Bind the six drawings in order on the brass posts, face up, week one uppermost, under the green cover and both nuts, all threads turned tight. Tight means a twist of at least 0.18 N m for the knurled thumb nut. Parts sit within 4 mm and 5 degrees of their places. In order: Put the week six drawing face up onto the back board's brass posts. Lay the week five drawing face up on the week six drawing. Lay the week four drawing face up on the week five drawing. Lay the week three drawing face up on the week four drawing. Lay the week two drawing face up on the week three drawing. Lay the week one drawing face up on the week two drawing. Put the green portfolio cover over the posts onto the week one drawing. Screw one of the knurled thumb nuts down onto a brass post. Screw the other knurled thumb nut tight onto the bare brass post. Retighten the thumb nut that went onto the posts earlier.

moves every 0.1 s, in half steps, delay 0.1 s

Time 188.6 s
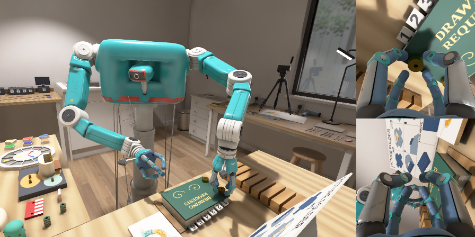C517 R490592397564502423547577542020t500483623i517500623m500517623r483500623e390568456 L545606394500600501423500436036t500525623i525500623m500476623r475500624e566522456

L499500502498454499500
Lt500495500m500505500r506500500
Lt500495500i494500500m500506500r506500500
L502496501500500500500t500495500i494500500m500506500r506500500
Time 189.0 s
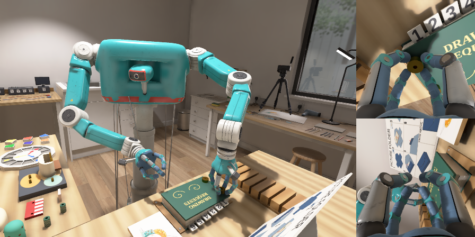C517 R490592397564502424547577542020t500483623i517500623m500517623r483500623e390568456 L545606394500600500437500422025t500519623i519500624m500480624r481500624e566523456

Lt500495500i496500500m500503500r506500500
Lt500497498i495500497m500505497r506500497
Lt500493496i489500494m500512494r512500493
Lt500489493i483500490m500518490r518500489
Li483500491r518500490
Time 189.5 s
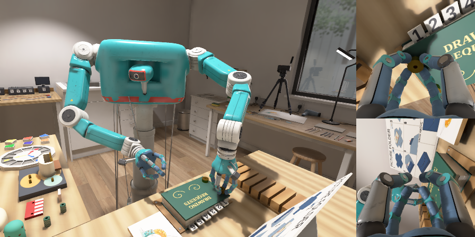C517 R490592397564502424547577542020t500483623i517500623m500517623r483500623e390568456 L545606394500600500438500422022t500518623i518500624m500482623r482500624e566522456

hold
hold
L501494503500548500500e500492496
L502494501500596500500
L502496501500612500500
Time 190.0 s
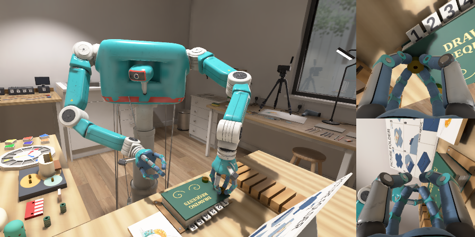C517 R490592397564502424547577542020t500483623i517500623m500517623r483500623e390568456 L545607394500600500420500440020t500517622i517500623m500483623r483500623e566522456

L502496501500614500500
L501494503500614500500e501494498
L501494503500614500500
L502496501502614501500
